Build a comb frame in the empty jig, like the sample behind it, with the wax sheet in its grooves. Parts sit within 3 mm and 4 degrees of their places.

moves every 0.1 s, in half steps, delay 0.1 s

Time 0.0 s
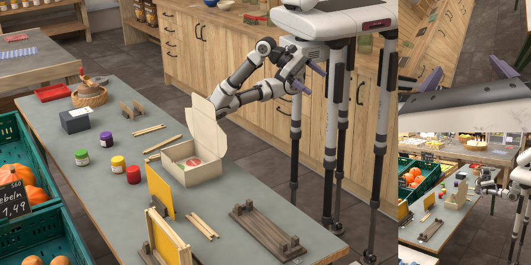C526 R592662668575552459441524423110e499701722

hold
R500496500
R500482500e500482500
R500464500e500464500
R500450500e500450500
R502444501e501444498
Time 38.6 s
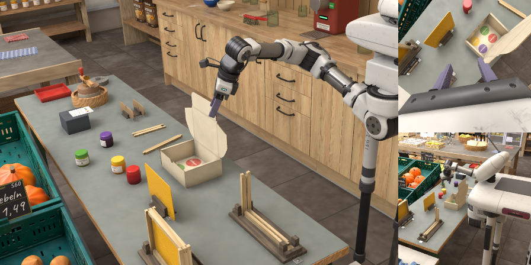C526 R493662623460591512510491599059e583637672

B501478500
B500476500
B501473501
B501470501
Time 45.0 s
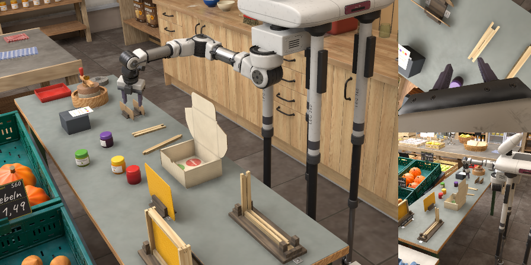C526 R407705754490595529595518476059e486655788

R512544499504556476500e460480442
R512548499507554475500e457484434
R510550498512552475500e456492427
R509552500516552474500e451508419
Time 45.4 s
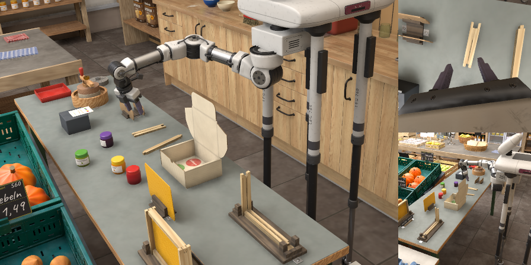C526 R409716754520593529578503438059e478652777

R509554500516548474500e454530422
R507554499514536480500e463540437
R504550500510522487500e476544461
R503532499505510494500
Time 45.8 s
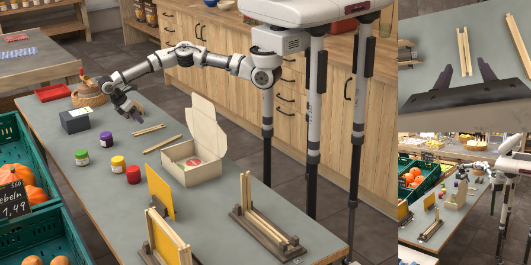C526 R411727754545585528554499416059e469656762

R502512501503504497500
R500500500
hold
hold
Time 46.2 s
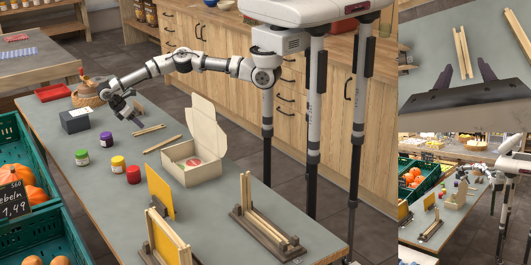C526 R411731754549582528550500413059e468660759

hold
R499514502499500502500
R499530502
R499544502
R497544501
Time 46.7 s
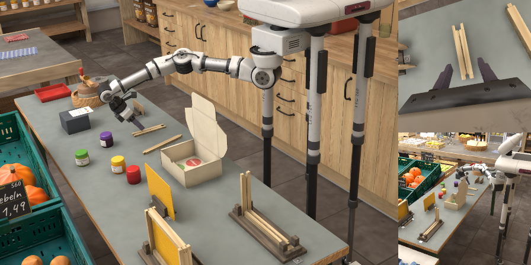C526 R411733754548583528550500413059e468661759

R497536501
R497524501499500502460
R499514502499500502460
R500506500500500500460
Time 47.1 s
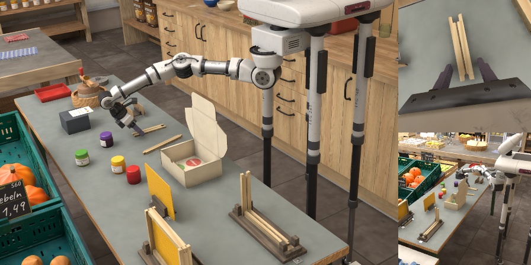C526 R411741754548583528550500413058e467666758

R500502500500500500460
R500500500500500500463
R500500500
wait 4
R502460496498500504500
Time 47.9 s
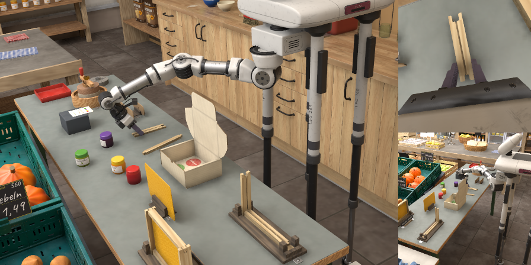C526 R411741754548583528550500413032e467666758

R501420492495498506500
R505384478485494513500
R514380460474488519500
R519382443464478526500
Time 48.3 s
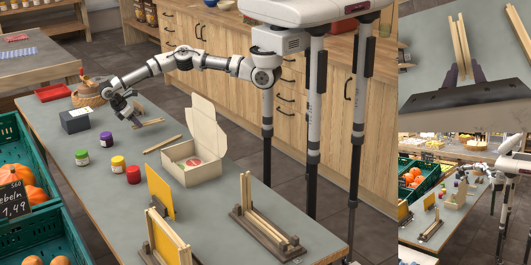C526 R411728752544586525551499414032e470656763

R523390429457470527500
R525398421455466528500
R526404419455464530500
R526410418457460531500
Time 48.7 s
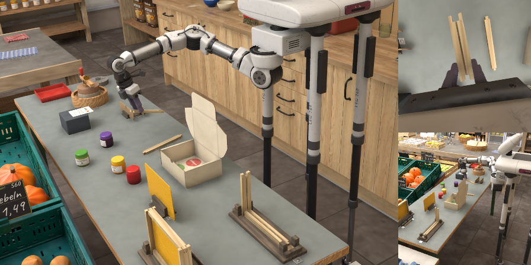C526 R415709741527596510565490425032e482639776

R526414413459458532500
R527420407464456532500e539494540
R531424402466454531500
R537426394470452528500
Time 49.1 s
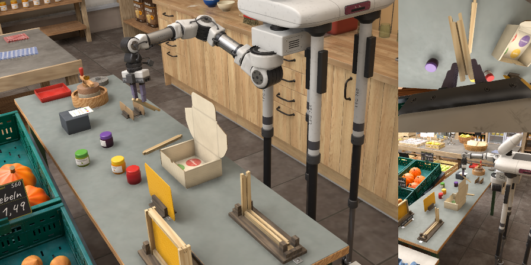C526 R421689722503599484587489453032e492633785

R540430387474452523500
R546438380481452518500
R547446376486454511500
R549454373487456509500e457504454
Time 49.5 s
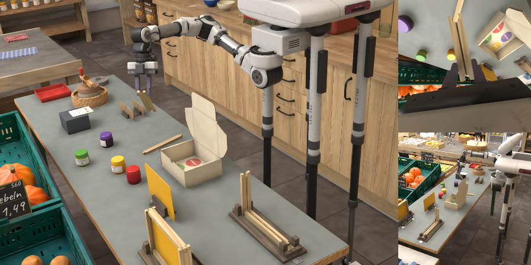C526 R429675700496594466599499485032e493633786

R547460376488462508500e444526448
R541470396490472507500e449528453
R532478420494482504500e464512457
R518488455497490503500
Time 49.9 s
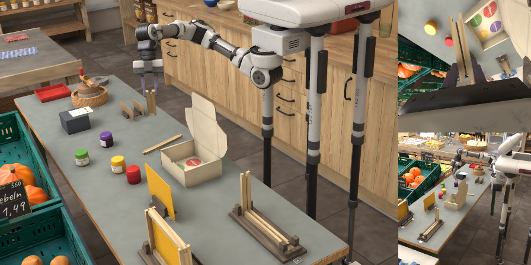C526 R439666676500591459599505511032e483636776

R507494484
hold
hold
hold
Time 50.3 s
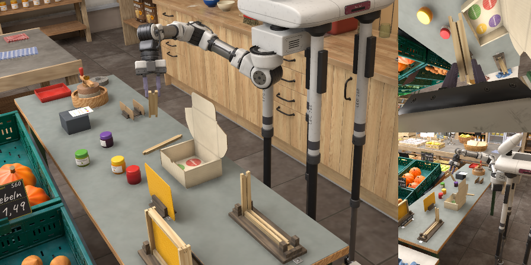C526 R441665670501591458599506516032e481636773

hold
hold
B500502500
B499506500
B498511500
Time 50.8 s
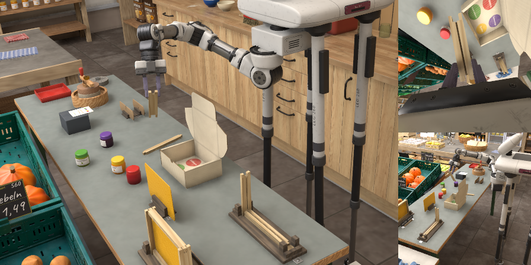C526 R441665670501590457599506516032e481636773

B497516499
B497521499
B497525499
B496529500
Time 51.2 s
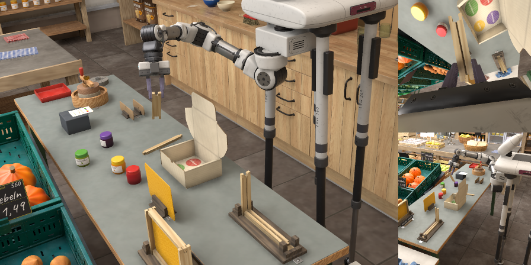C526 R445665665501590457599506515032e485636768

B495532499
B494536499
B494539499
B494542499
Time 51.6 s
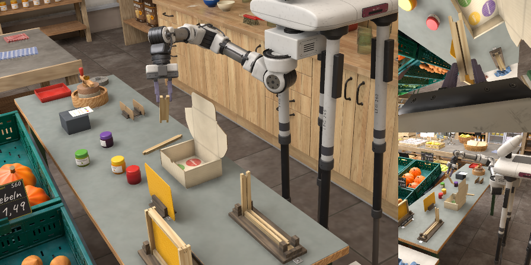C526 R454665655501591457599506515032e493636759

B494544499
B494545498
B493546499
B493547499
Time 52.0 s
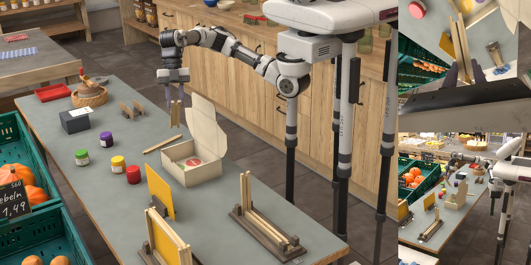C526 R463665643501591458599506515032e504636745

B493548499
B493548498
B493547498
B493545499
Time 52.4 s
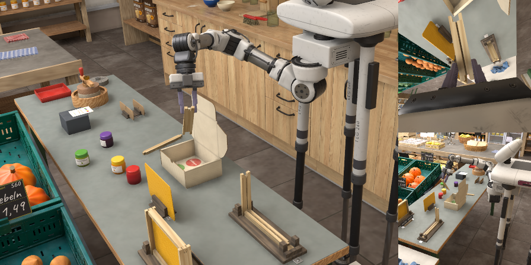C526 R476665627500591458599506514032e516636731

B494543499
B494541499
B494539499
B494536499
